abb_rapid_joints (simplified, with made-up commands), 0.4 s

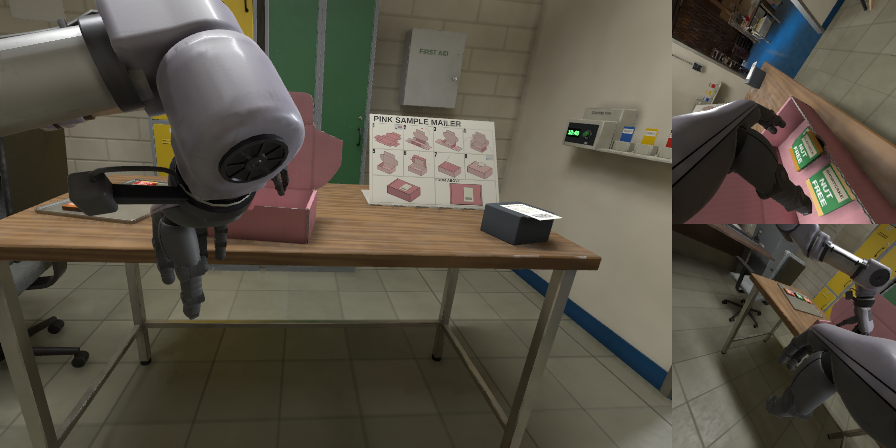R joints 16 2 92 48 -109 -84, 445 -156 902, -2 12 -99, -16 98 12, 50, tips 15 15 124, 23 79 126, 5 79 126, -14 80 121, -35 80 109. L joints 20 -6 80 -3 -60 -33, 613 231 910, 14 27 -95, -89 46 0, 96, tips 16 11 123, 26 -105 124, 5 -106 125, -11 -40 66, -27 -37 59. Torso joints 561. Base. Camera 440 -514 1097, 43 84 -33, 90 -43 6
T_ROB_R: MoveAbsJ [16.0,1.8,91.6,48.1,-109.3,-84.1], v10, fine, tool0;
T_ROB_R: g_MoveTo 49.6;
T_ROB_R: Set_thumb [15.1,14.7,124.3];
T_ROB_R: Set_index [23.4,79.1,125.6];
T_ROB_R: Set_middle [5.0,79.4,125.6];
T_ROB_R: Set_ring [-13.7,79.8,121.4];
T_ROB_R: Set_little [-35.0,80.1,109.2];
T_ROB_L: MoveAbsJ [20.4,-6.4,80.5,-3.1,-60.4,-32.6], v10, fine, tool0;
T_ROB_L: g_MoveTo 96.0;
T_ROB_L: Set_thumb [15.6,11.5,122.9];
T_ROB_L: Set_index [25.9,-105.2,124.2];
T_ROB_L: Set_middle [5.0,-105.8,125.1];
T_ROB_L: Set_ring [-11.3,-40.3,66.3];
T_ROB_L: Set_little [-27.0,-37.4,59.0];
Set_torso [561.1];
Set_base [0.0,0.0,0.0];

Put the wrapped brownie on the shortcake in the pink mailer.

T_ROB_R: MoveAbsJ [16.0,1.8,91.6,48.0,-109.3,-84.1], v10, fine, tool0;
T_ROB_R: g_MoveTo 49.9;
T_ROB_R: Set_thumb [15.2,14.6,124.3];
T_ROB_R: Set_index [23.7,79.7,125.6];
T_ROB_R: Set_middle [5.0,80.0,125.5];
T_ROB_R: Set_ring [-14.0,80.0,121.4];
T_ROB_R: Set_little [-34.9,80.2,109.2];
T_ROB_L: MoveAbsJ [2.3,-0.4,105.7,-0.6,-67.4,-28.0], v400, fine, tool0;
T_ROB_L: Set_thumb [15.4,11.5,122.9];
T_ROB_L: Set_index [25.5,-104.4,124.2];
T_ROB_L: Set_middle [5.0,-106.1,125.1];
T_ROB_L: Set_ring [-11.3,-40.3,66.4];
T_ROB_L: Set_little [-27.4,-37.6,58.4];
